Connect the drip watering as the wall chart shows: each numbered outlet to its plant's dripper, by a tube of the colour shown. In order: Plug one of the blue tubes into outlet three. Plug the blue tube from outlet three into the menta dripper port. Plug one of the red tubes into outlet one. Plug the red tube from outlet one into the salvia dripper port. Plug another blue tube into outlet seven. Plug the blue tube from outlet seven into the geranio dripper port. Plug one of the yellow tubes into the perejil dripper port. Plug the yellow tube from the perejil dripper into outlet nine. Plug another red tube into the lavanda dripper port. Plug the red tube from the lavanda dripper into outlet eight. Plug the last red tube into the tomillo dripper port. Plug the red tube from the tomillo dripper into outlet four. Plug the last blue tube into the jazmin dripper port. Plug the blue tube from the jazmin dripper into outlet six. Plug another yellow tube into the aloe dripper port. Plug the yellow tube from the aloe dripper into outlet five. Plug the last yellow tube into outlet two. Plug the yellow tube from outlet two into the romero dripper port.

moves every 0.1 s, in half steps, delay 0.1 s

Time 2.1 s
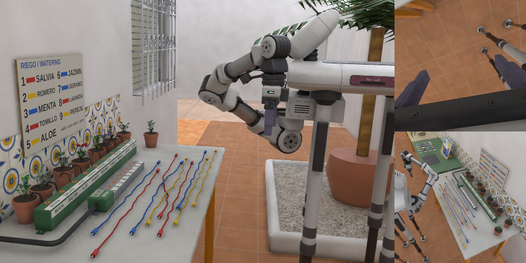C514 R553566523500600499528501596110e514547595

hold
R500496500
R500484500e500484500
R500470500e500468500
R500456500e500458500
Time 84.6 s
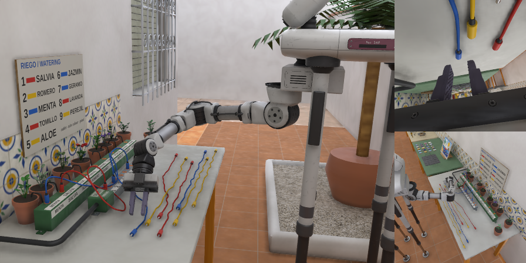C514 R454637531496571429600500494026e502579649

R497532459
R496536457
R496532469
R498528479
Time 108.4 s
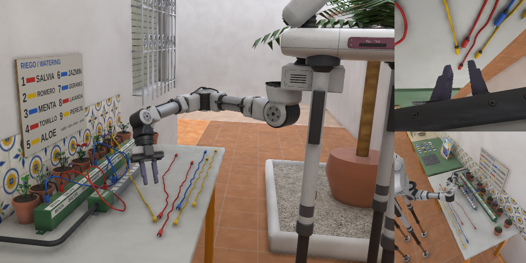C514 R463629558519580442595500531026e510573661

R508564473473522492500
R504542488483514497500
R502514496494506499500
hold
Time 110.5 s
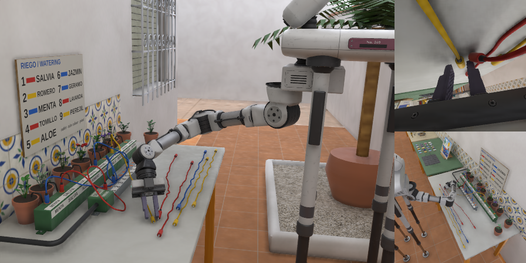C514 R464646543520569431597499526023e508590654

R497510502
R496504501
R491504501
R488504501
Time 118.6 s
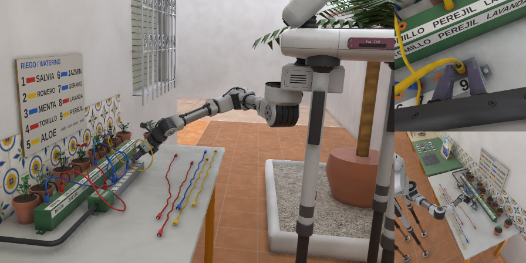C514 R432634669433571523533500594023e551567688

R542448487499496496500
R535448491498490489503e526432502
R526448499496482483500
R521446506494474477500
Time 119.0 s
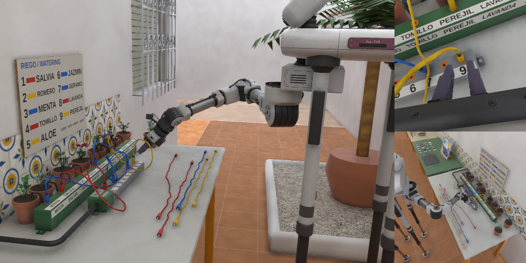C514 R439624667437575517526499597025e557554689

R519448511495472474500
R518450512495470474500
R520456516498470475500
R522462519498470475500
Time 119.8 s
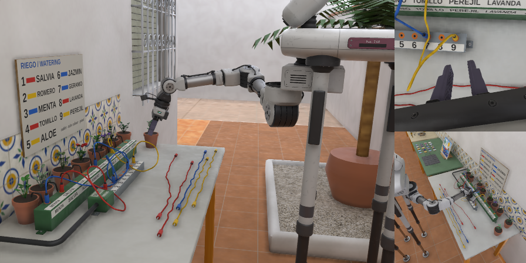C514 R449606676468594494482500598026e557544687

R528486534507470474500e477490491
R527488537509472474500e476486489
R527492537511472476500e476488489
R528496539511472476500e476492489
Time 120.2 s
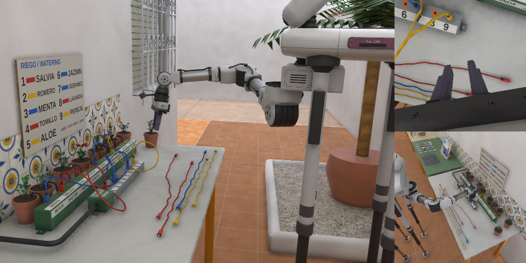C514 R455604683487599495461499592026e553542685

R528500542511472476500e479494490
R526504543512470478500e477496491
R526508543514470478500e480496492
R527512540516472480500e481496493
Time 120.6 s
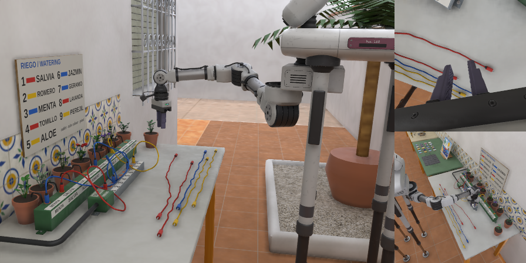C514 R461605693506600504439500579026e548541683

R525516541517472482500e487496494
R524520539518472481500
R523524538519472482500
R523528538519470482500
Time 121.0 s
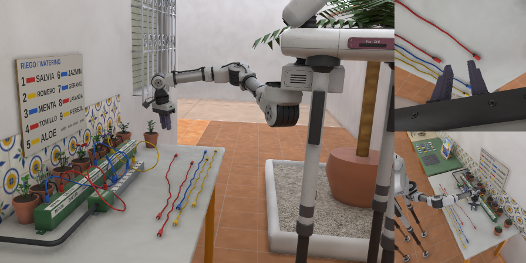C514 R466610702516597520423500564026e546541682

R522532536521470484500
R518534534522472486500
R518538531521472488500e500498500
R516542528521470488500
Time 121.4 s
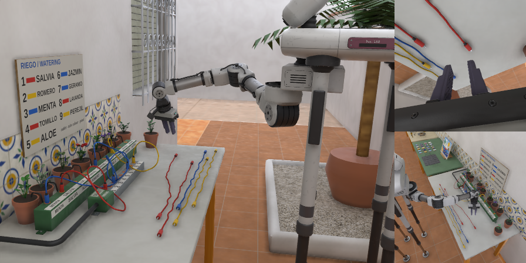C514 R470617708520591537413500548026e546541682

R515544526524470489500
R510548522525470491500
R509554518523472492500
R507556514523472494500e506536513
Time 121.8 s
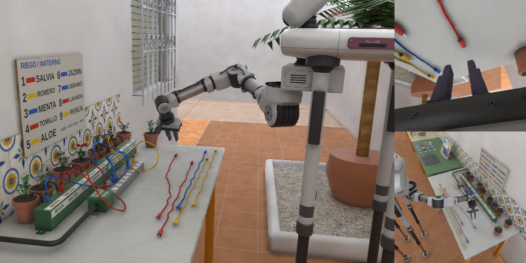C514 R473629714515580559403500525026e546543683

R505558511523470494500
R503556508523472494500
R502534503515482497500
R500512500
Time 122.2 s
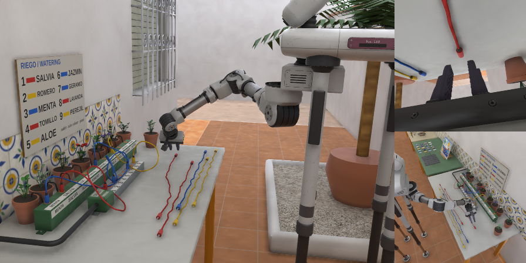C514 R473638715507571570400500509026e546549684

hold
hold
R503516522500502500500
R504530543500504500500
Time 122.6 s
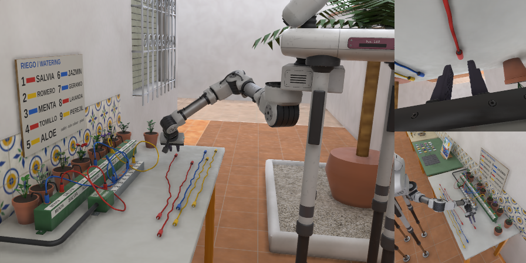C514 R473639717507571570400500510026e546551685

R506534544500504500500
R502530532
R502528521500502500500
R502526511
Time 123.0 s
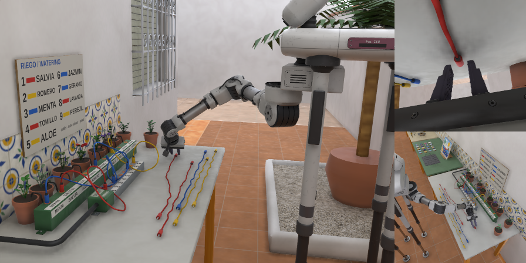C514 R474646724509571570401500512026e545557685

R501516504
R499504503
hold
hold
R500500500500500500474
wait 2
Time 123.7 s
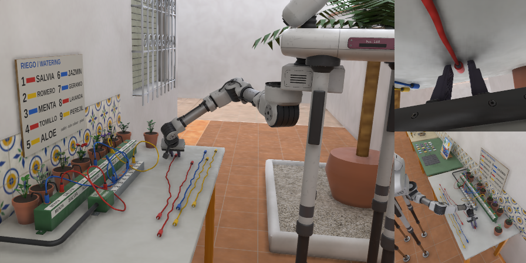C514 R474648725509571570401500512026e545558686

hold
hold
hold
hold
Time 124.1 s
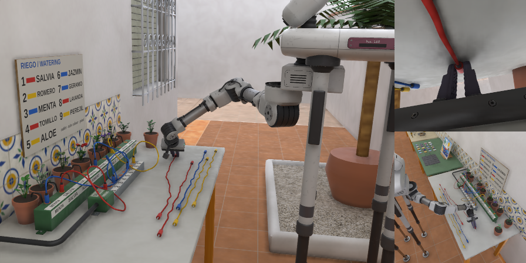C514 R474648725509571570401500512012e545558686

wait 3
R497478499497504502500e499484498
R491458497491510504500e498476497
R484448494483518504500e494478494
R478450493478524503500
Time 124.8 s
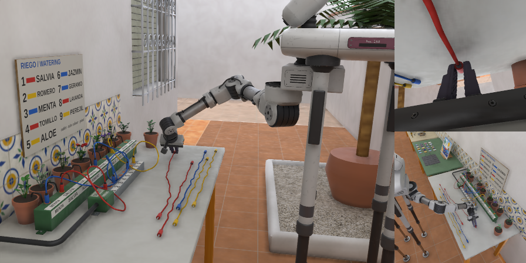C514 R472640724514577562402499522012e545554685

R473450492476528507500
R471452488475528509500
R468454488475528509500
R464456486475528509500
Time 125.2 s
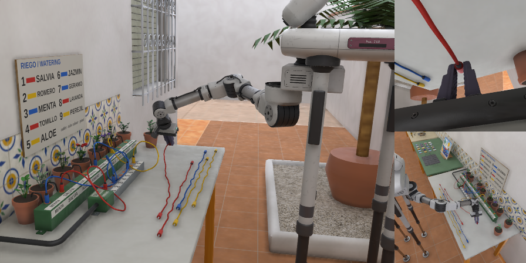C514 R465629722519588543409500542012e541554683

R463460484476528511500
R462462482478528514500
R460464483479528516500
R457466483479526516500e466500482
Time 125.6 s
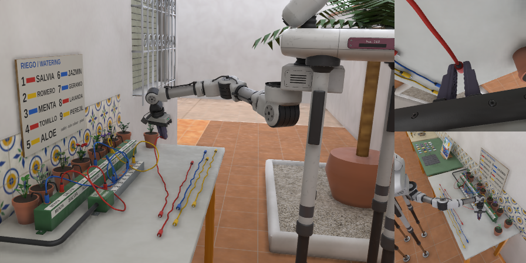C514 R458622718517595525419499558012e534556680

R455468482479526516500
R453470481481528518500
R455474480482528519500
R453476481483528521500
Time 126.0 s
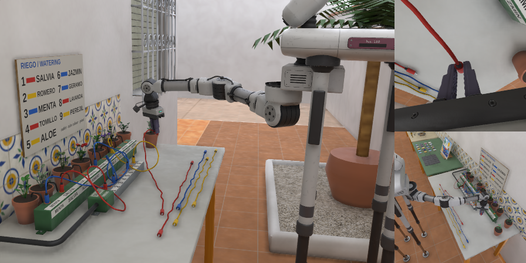C514 R448615714508599507432500574012e527556676

R452480482483528521500
R453482481484526523500
R453486481487526523500
R455488482487528523500
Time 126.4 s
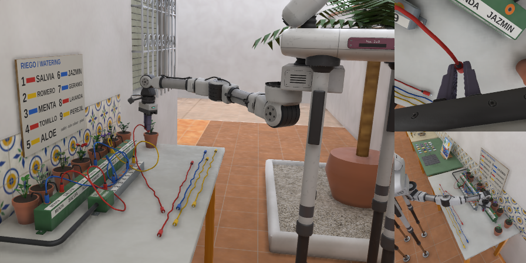C514 R437611709489599495451500587012e524558674

R455492482488528525500
R453494483491528526500e519502514
R456498484491528526500e523500516
R457500486491526526500e526510517
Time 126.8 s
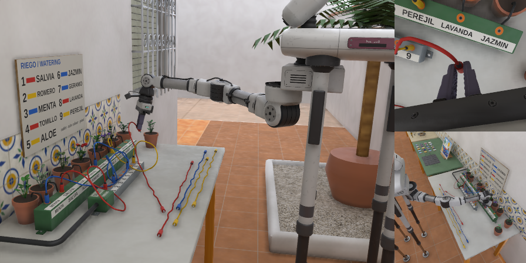C514 R428610706472596491469500595012e527559676

R458504487493526526500e532518519
R459508489494528528500e532518522
R462512489494528528500e531516521
R463514491497528528500e534514518
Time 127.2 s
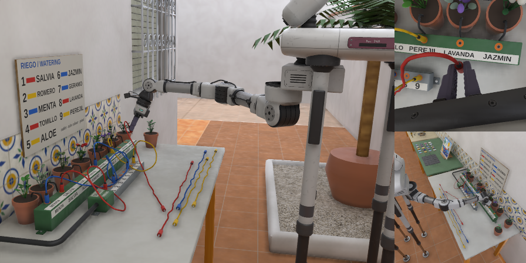C514 R418612703450587496492500600012e533562680

R465522494499528527500
R466524496501526526500
R470526498502526525500
R474530501504524524500
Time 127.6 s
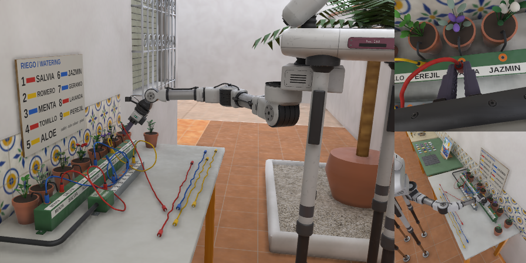C514 R411617703435575508512499599012e538566683

R477534501502516518500
R478534500499508510500
R486522500501504504500e487506494
hold
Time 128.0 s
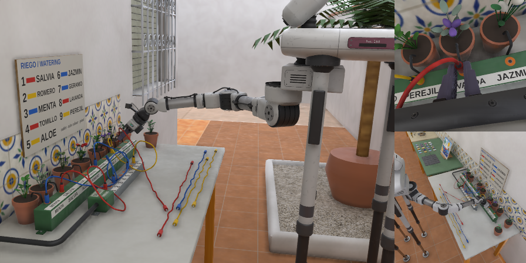C514 R407623703430571513518500598012e537569682

hold
hold
hold
R500508500
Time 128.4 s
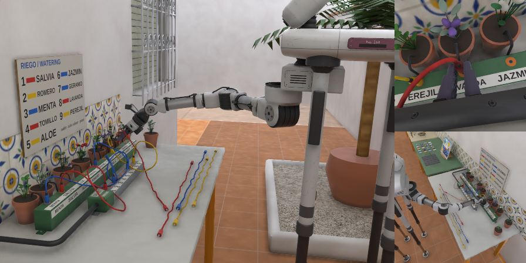C514 R407622703430571513518500598012e537568682

R502518499
R502522499
R500520500
R500518500
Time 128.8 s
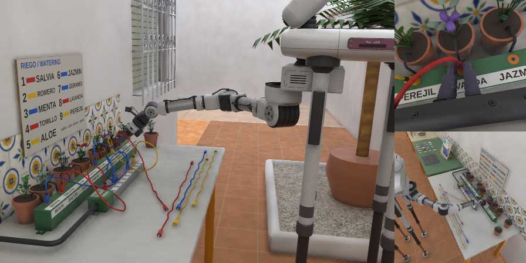C514 R407626703430571513518500598012e536571682

R500518500
R500524500
R501528502
hold
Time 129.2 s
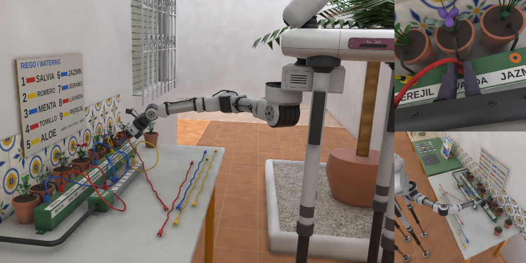C514 R407628703429569513518500598012e537572682

hold
R500508500
R502496499
hold
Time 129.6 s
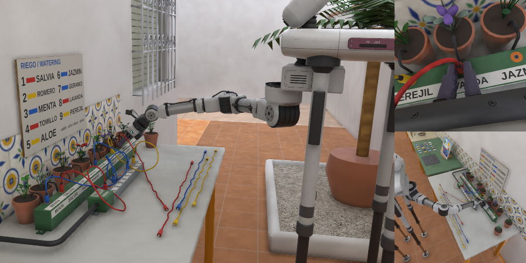C514 R407629703430571513518500598012e536572682

R500494500
hold
hold
R503494501500500500510
hold
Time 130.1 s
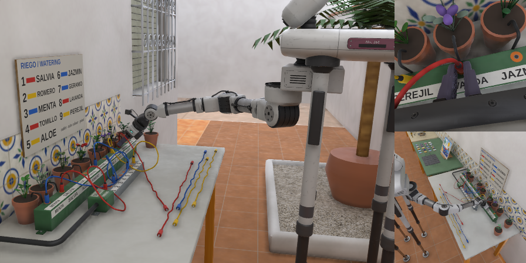C514 R407629703431571513518500598012e536572682

hold
hold
hold
R500502500
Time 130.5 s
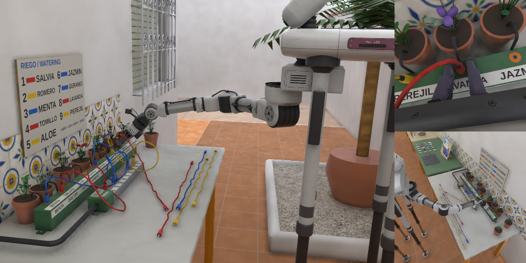C514 R408628703431571513518500598022e536572682

hold
hold
hold
hold
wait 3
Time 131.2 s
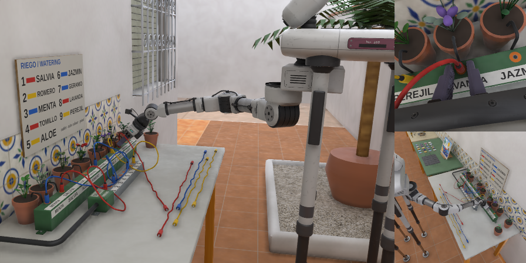C514 R407628703431571513518500598022e536572682

hold
R518482495e524476511
R538462492
R545450492499504496500
R540452485496508491504
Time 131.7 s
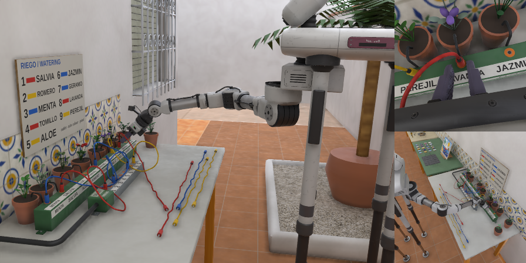C514 R414621701431572514519500598022e543566685

R533450478495512482500
R530450470492516474500e485436488
R530450456492520469500
R533456442492520469500
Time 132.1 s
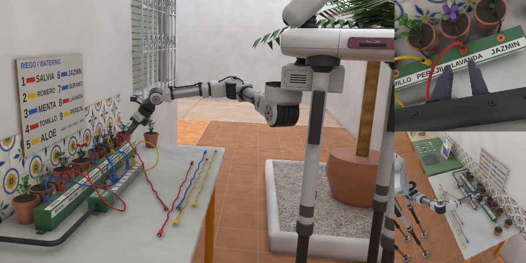C514 R421611695446583517530500595026e542553683

R537462430489520469500
R539468418487520470500e476450475
R543474409487520470500e476456475
R544480401486520471500e476462475
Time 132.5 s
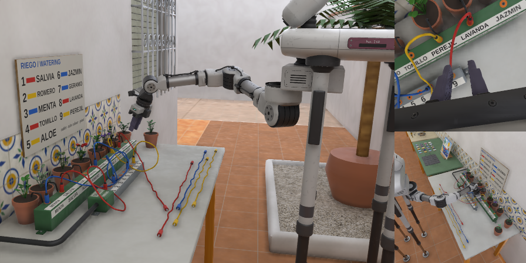C514 R431603675470594515545500589026e538542679

R543486399485520474500e477470477
R544492396485520474500e477492484
R544498393485518474500e476512489
R543502392484516477500
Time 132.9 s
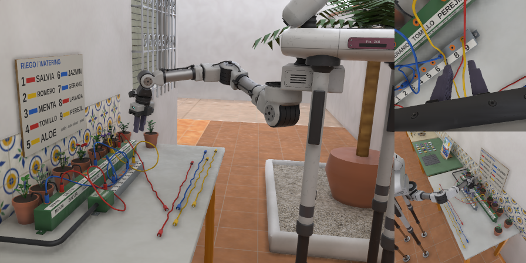C514 R440602653489599507557500582026e533540675

R543504395483516478500
R544506393483518478500
R542512393484518479500e476504485
R542516393482516481500e476506485
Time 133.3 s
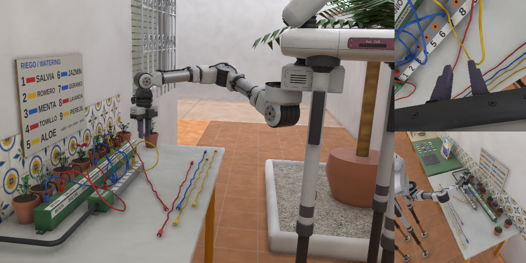C514 R448604633503600497566500575026e528541673

R541520396479516480500e475516488
R541524396479518480500e473524489
R539528397479518480500e478528493
R538532398478518481500e479534494
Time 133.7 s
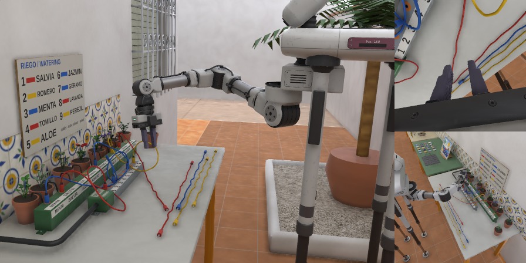C514 R457609610516597482575500566026e523545670

R537538401476518482500
R536546406476520482500
R532552414474520483500
R529556421473520484500e493564504
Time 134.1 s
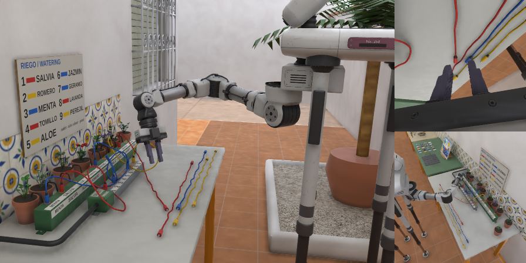C514 R466620588525588459585500552026e519556670

R526560435473520484500e499566506
R520564448471520486500
R513568462472520487500
R510566472473520489500
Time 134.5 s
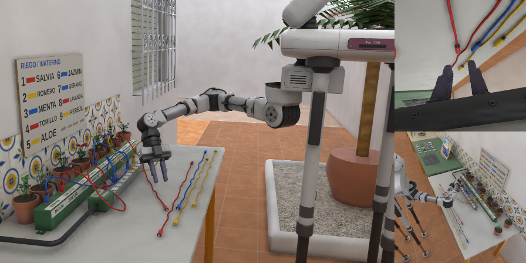C514 R469632578527576441591500541026e521573671

R506542484483512492500
R501514494
hold
hold
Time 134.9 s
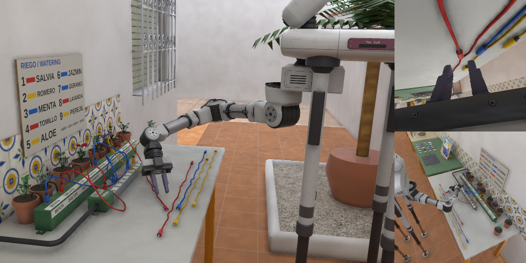C514 R470638576526571434593500536026e523580672

hold
hold
R508516480500504500500
R515532461500506500500
R514536459e491512489
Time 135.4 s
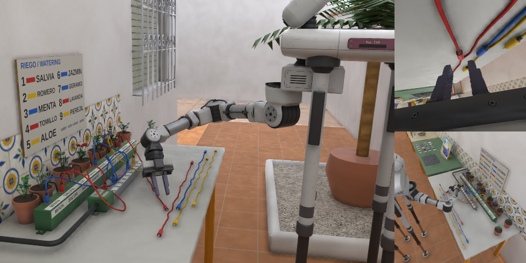C514 R472642571524571433594500534026e522582671

R512532471500502500500e492508491
R507528481
R504524488
R501514494
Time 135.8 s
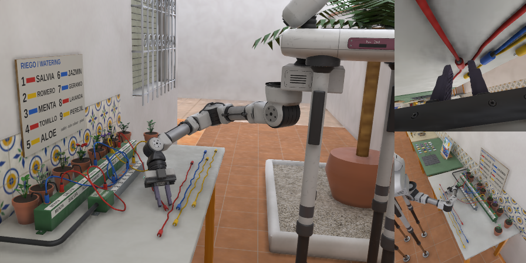C514 R473647567524571433594499533026e520584669

R502506499
hold
hold
R500500500500502500474
hold
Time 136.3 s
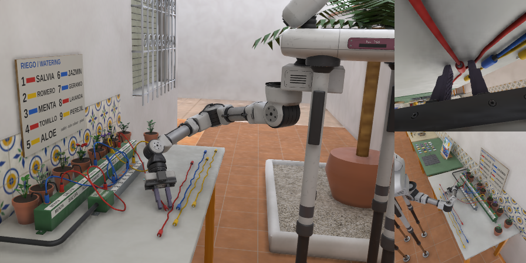C514 R473648567523571433595500532026e520585669

hold
hold
hold
hold
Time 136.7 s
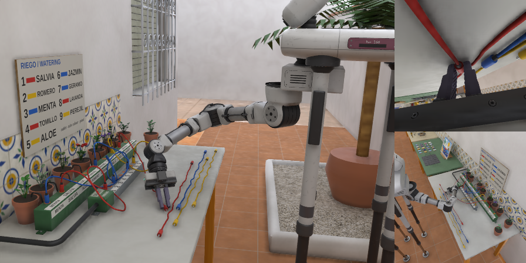C514 R473648567523571433595500532012e520585669

hold
hold
R496470505505496504500
R493438512512492507500
R489418524520486508500e479412494
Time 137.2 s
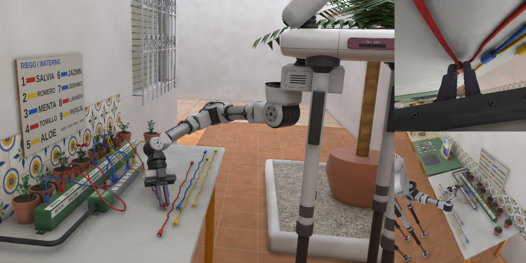C514 R472639568523575438593501536012e519579670

R485414532526482509500
R480414542529482512500
R478420553531480513500
R475428563530480516500
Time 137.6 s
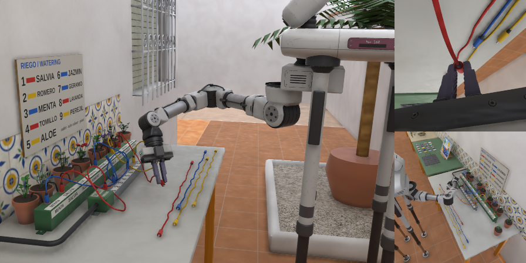C514 R469623577523587457588500548012e516559667

R472436569528480517500e509420492
R469444576528480517500
R468452582527480518500
R467462587527480518500
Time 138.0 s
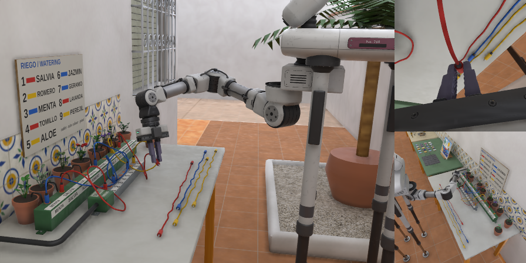C514 R462611593515597479580501560012e519544666

R466470590526480521500
R466478593524480522500e527488518
R464484594524480522500e530496523
R464494594524480525500
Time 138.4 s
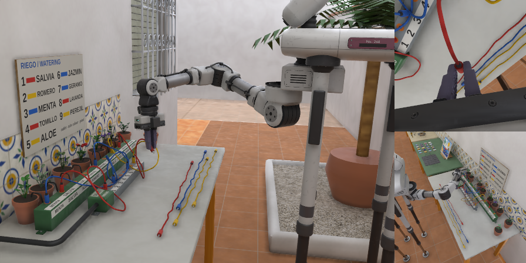C514 R455605613501600498570501572012e525540670

R463500592524480525500
R462506590522482526500
R461512589521482527500e537496523
R462520583519480528500e538502525
